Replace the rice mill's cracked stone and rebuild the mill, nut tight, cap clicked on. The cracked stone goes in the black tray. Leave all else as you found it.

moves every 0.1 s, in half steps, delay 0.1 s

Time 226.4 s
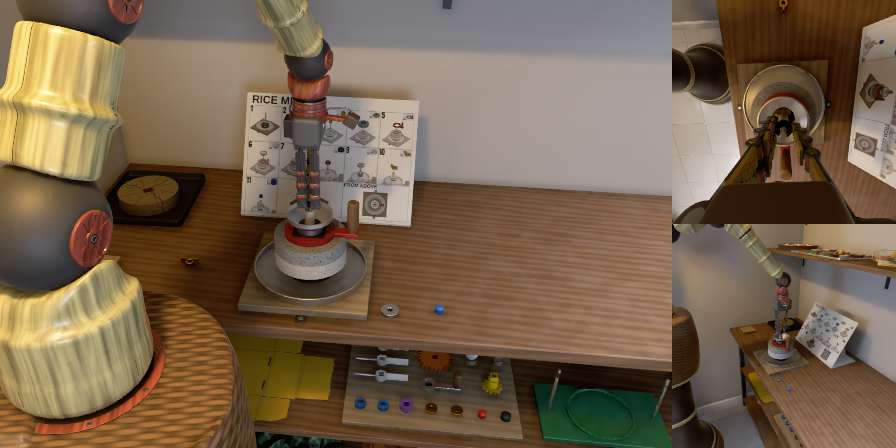C533 R490658524500600500512500599025e462516453

hold
R499500499
hold
R498496496
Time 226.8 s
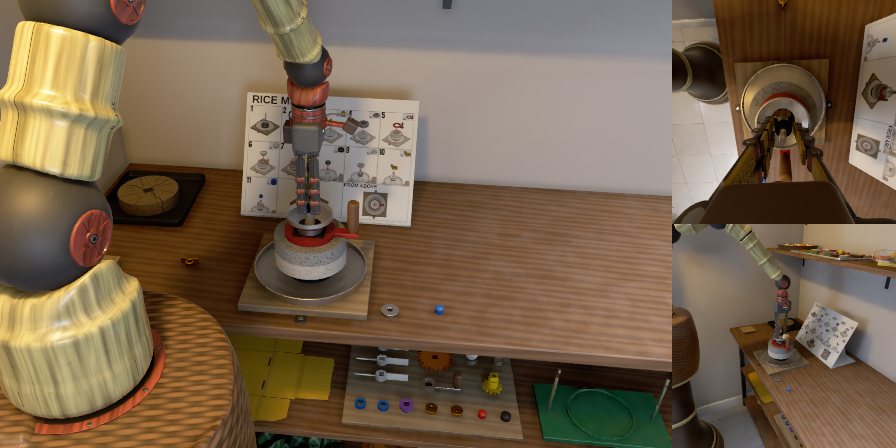C533 R490660524500600500512500599038e462517454

hold
R497492497
R497472497
R500446497
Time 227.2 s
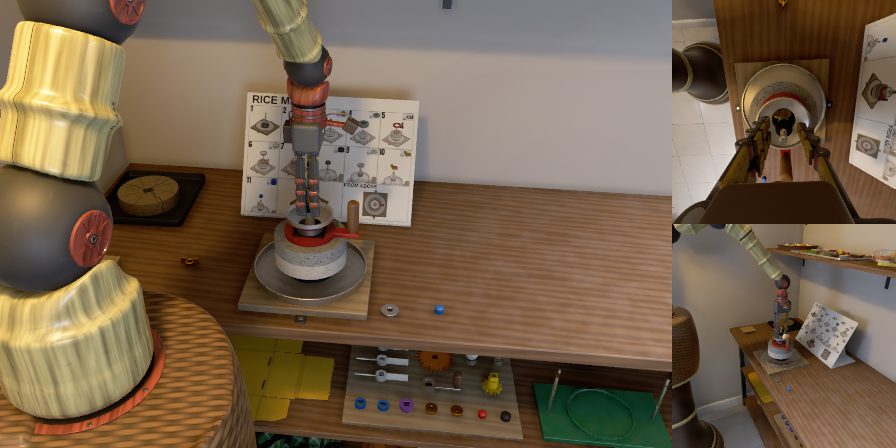C533 R490658524500600500512500599044e462516453

R506418494
R514408486499500501508
R543430467
R572468445
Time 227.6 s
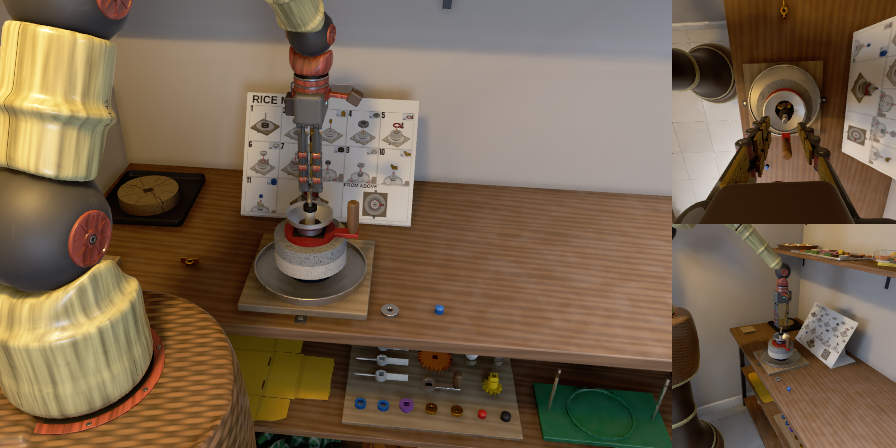C533 R494642521500600501512499599044e461507445

R589496433
R589506433
R585520435
R579534438
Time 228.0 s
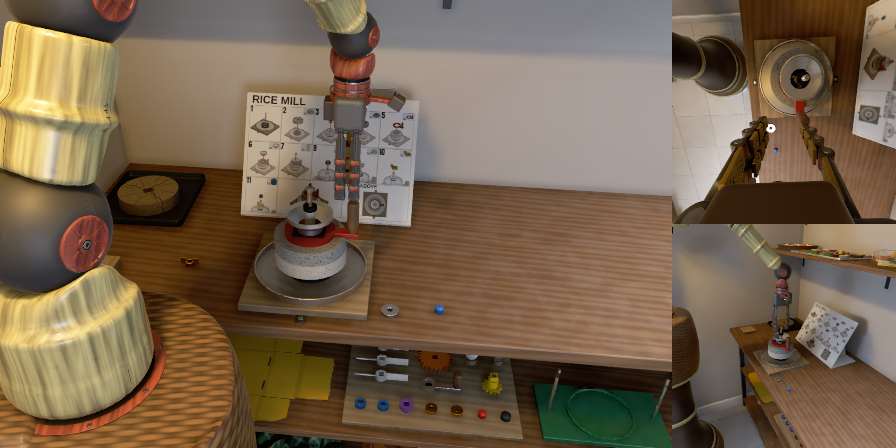C533 R514643508499600500512500599052e471507439

R570556445
R557574455
R543592464
R532600472
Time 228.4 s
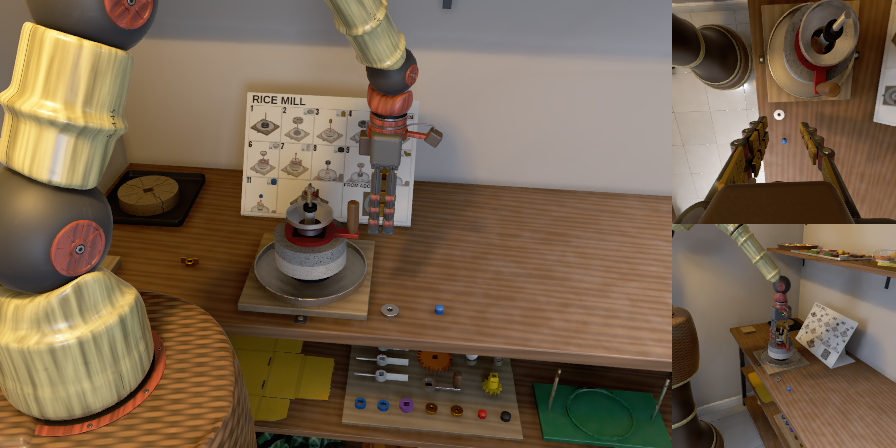C533 R527659498499600500512500599052e481515440

R521606481
R512606487
R504604490
R501596493
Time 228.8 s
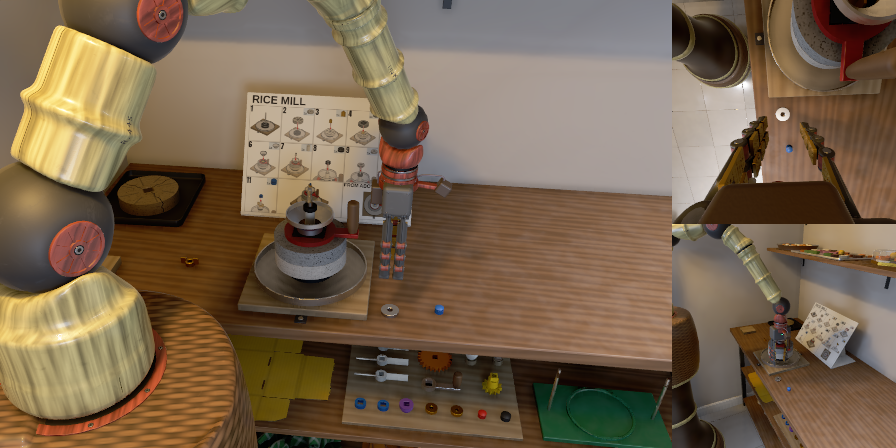C533 R530681496499600499512501599052e489530445

R498574496
R497548497
R499520499
hold
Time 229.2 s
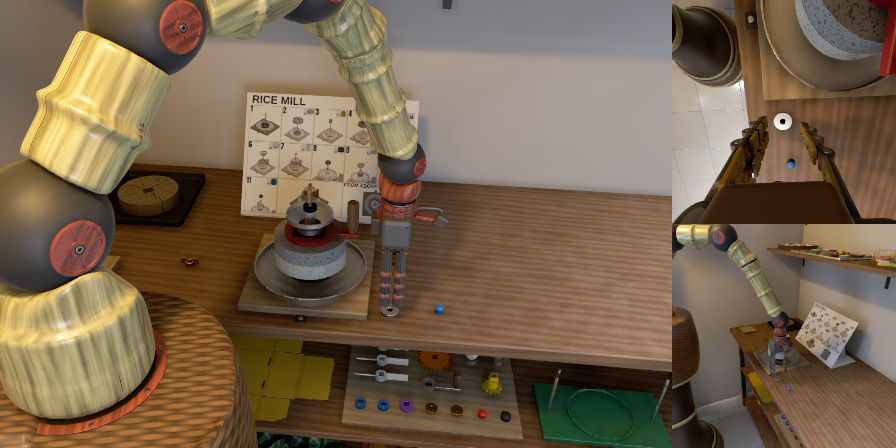C533 R531693495499600499512501599052e491539448

hold
hold
R497498500
hold
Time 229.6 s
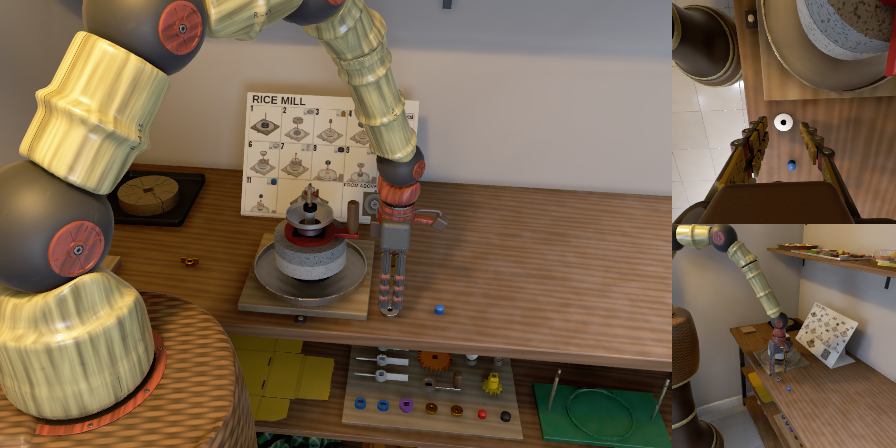C533 R531693495500600500512500599052e491539448

hold
hold
hold
R498510496
R501522496
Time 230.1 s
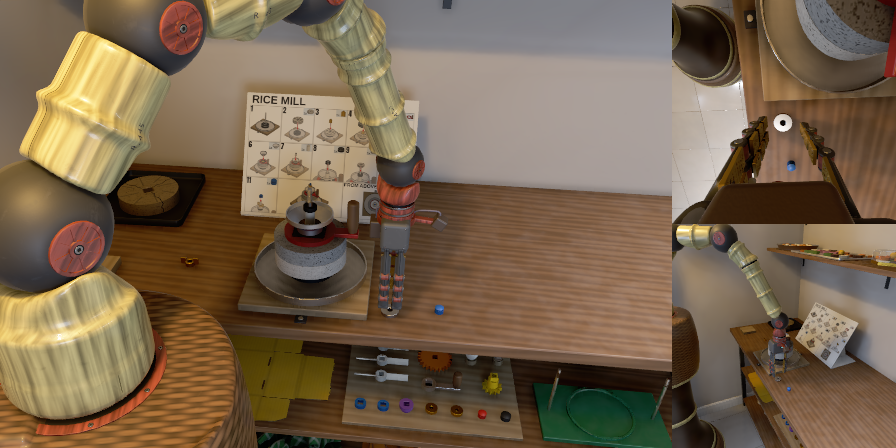C533 R531693495500600500512500599052e491539449

R501528496
R500524497
R498522496
R497518494
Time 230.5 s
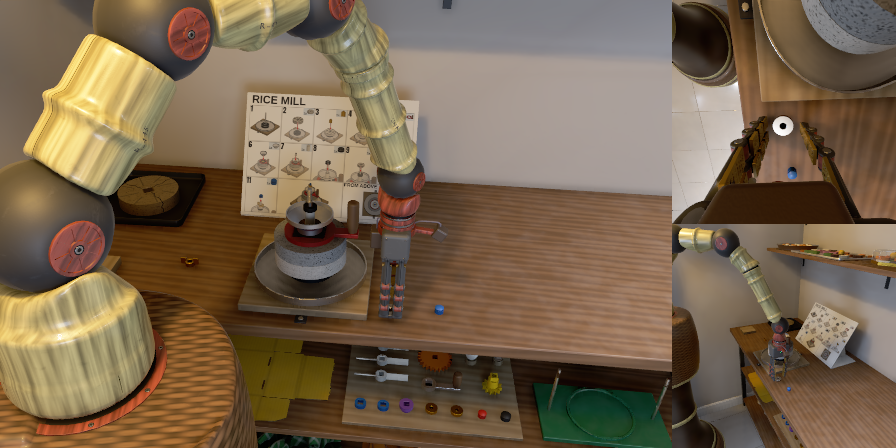C533 R531700495500600500512500599052e493543450

R499508499
hold
hold
R499496499501500499460
